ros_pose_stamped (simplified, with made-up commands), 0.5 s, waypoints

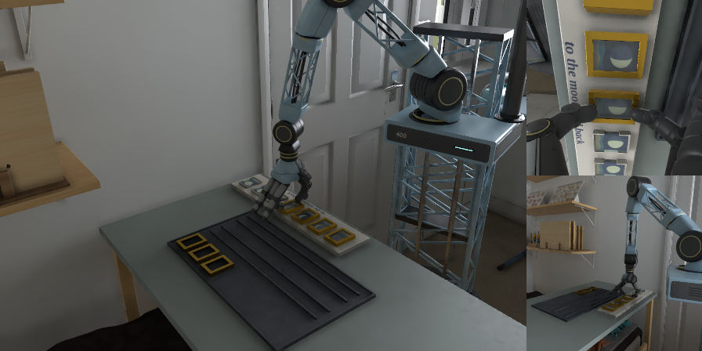R 424 -328 35, -1 0 -100, 97 -26 -1, 50, tips 0 -38 158, 30 124 157, 0 36 159, -30 124 158. Base. Camera 1634 594 882, -68 -59 -43, -64 77 -3
pose: {position: {x: 0.4241, y: -0.3285, z: 0.0346}, orientation: {x: -0.793, y: -0.609, z: 0.005, w: 0.001}}
gripper: {position: 0.0504}
thumb: {thumb_x: 0.0000, thumb_y: -0.0380, thumb_z: 0.1577}
index: {index_x: 0.0303, index_y: 0.1239, index_z: 0.1573}
middle: {middle_x: 0.0000, middle_y: 0.0358, middle_z: 0.1588}
ring: {ring_x: -0.0303, ring_y: 0.1238, ring_z: 0.1579}
base: {forward: 0.0000, left: 0.0000, turn_left: 0.000}

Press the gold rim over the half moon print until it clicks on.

pose: {position: {x: 0.4394, y: -0.3277, z: 0.0702}, orientation: {x: -0.793, y: -0.609, z: 0.002, w: -0.002}}
gripper: {position: 0.0859}
thumb: {thumb_x: 0.0000, thumb_y: -0.0549, thumb_z: 0.1764}
index: {index_x: 0.0303, index_y: 0.1248, index_z: 0.1576}
middle: {middle_x: 0.0000, middle_y: 0.0586, middle_z: 0.1833}
ring: {ring_x: -0.0303, ring_y: 0.1249, ring_z: 0.1573}
base: {forward: -0.0001, left: 0.0000, turn_left: 0.000}
